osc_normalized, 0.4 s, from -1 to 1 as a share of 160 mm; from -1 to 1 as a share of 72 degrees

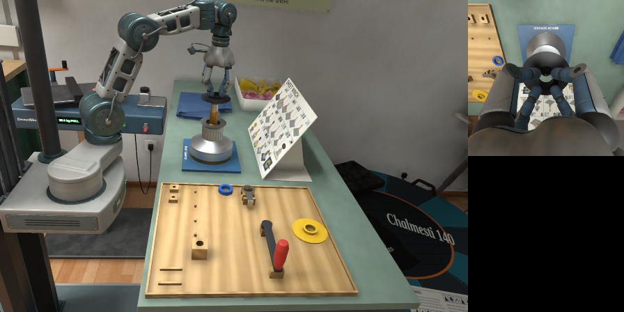R 460 354 1119, 0 0 -100, 70 71 0, 33, tips 0 -26 158, 26 0 158, 0 26 158, -26 0 158. Base. Camera 374 -851 1550, 13 86 -50, 99 -9 10

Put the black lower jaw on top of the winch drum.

[-0.012, 0.005, -0.038, 0.000, 0.000, 0.000, 0.77, 0.000, 0.000, 0.000, 0.000, 0.000, 0.000, 0.000, 0.000, 0.000, 0.000, 0.000, 0.000, 0.000, 0.000, 0.000]
